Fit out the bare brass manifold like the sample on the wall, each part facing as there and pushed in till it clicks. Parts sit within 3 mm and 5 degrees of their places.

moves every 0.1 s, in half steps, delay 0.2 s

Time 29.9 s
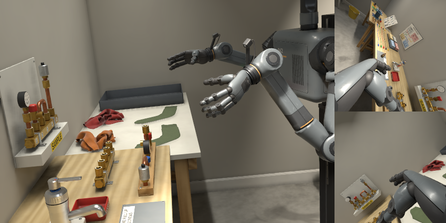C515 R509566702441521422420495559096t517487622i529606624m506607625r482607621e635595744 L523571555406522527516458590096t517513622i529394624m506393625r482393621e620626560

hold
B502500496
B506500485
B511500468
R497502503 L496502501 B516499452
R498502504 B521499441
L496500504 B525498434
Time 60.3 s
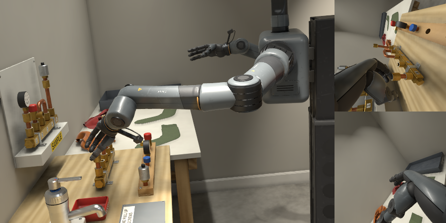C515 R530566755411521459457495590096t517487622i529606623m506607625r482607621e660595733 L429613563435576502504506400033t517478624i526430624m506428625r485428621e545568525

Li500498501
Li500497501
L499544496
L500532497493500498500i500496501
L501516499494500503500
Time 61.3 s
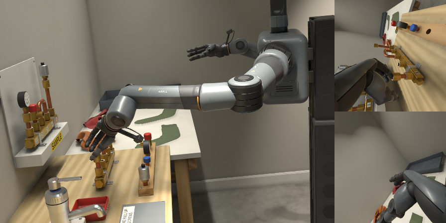C515 R528566755411521459457495590096t517487622i529606623m506607625r482607621e660595733 L430611563434575501504505400038t517480624i526425625m506426625r485426621e547566524

L552480545500536503500i500501499
L556492562500546503500i500504500
L556502576500552503500
L554508583500554503500i500502500
L552510588501556504500e477530516
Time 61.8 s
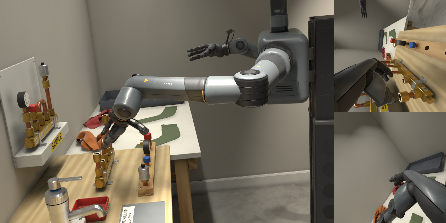C515 R529566755411521459457495590096t517487622i529606623m506607625r482607621e660595733 L445608579437574524468503405044t517483624i526423625m506423625r485423621e550565522

L551512589503556503500e471530521
L550514587501554501500
L547518587500554503500
L545518589500554503500
L545520589500554503500
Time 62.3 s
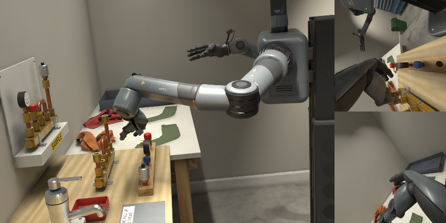C515 R529566755411521459457495590096t517487622i529606623m506607625r482607621e660595733 L458611601452572551429502430043t517483624i526424625m506423625r485423621e542573528

L541520587500554503500e451526550
L536520578500548503500e452520551
L529518568500540503500e459516548
L520518552500526500500
L511514533500512500500
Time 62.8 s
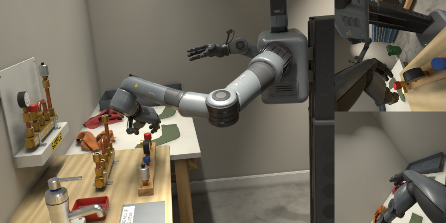C515 R529566755411521459457495590096t517487622i529606623m506607625r482607621e660595733 L470616625479570568404499471043t517483624i526424625m506423625r485423621e530580541

L505508514
hold
hold
hold
L497508508t500497500i500502500m500503500r500502500
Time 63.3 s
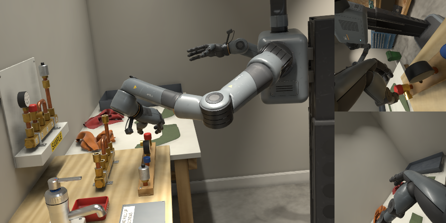C515 R529566755411521459457495590096t517487622i529606623m506607625r482607621e660595733 L471618628481570568404499474043t517483624i526424625m506423625r485423621e528582544

L493518519t500495499i500503499m500502499
L490528528501500499500t500498500i500502500m500502500
L489532532t500495499i500503499m500502499r501506500
L493530528t500500501i500501500m500502500r500502500
L495520518t500497500i500504500m500505500r500504500
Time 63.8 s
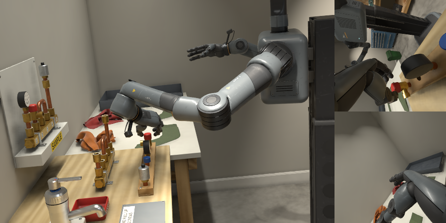C515 R529566755411521459457495590096t517487622i529606623m506607625r482607621e660595733 L469623633482570569404500474037t517480623i526426625m506426625r485426621e526585549

L497510508t500497500r500504500
L500502503t500496500i500504500m500505500
Lt500496500i500504500m500505500r500504500
Lt500496500i500504500m500505500r500504500
Lt500501500i500504500m500502500r500504500
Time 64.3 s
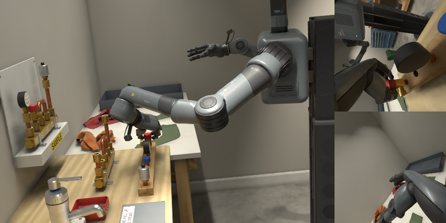C515 R529566755411521459457495590096t517487622i529606623m506607625r482607621e660595733 L468626636481570569404500474027t517475624i526431624m506432625r486432621e525586551

Lt500497499i500501499r500504500
Lt501489498i500504499m500502499
Lt502480495i499507498m500504498
L500498500t502480495i499509498m500505498
L500484500i499511497m500508497r500502500
